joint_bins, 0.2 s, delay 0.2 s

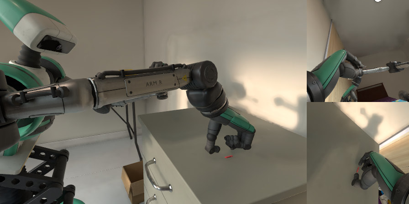R joints -19 106 42 96 89 -56 23, 613 -415 10, -1 0 -100, 100 -3 -1, 17, tips 17 25 106, 17 70 107, 6 43 74, -10 40 66, -22 39 59. L joints 77 0 -44 66 157 -65 -74, 510 -173 167, -50 -87 -5, -9 11 -99, 0, tips 15 -40 124, 24 -52 126, 6 -55 125, -9 -41 61, -21 -40 55. Torso joints 91. Camera 327 -725 263, 30 91 -30, 95 -32 -2

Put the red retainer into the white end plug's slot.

126 128 127 126 130 131 124 46 128 128 128 128 128 128 128 128 128 128 128 128 128 128 128 128 128 128 128 128 128 128 0 128 128 128 128 128 128 128 128 128 128 128 128 128 128 128 128
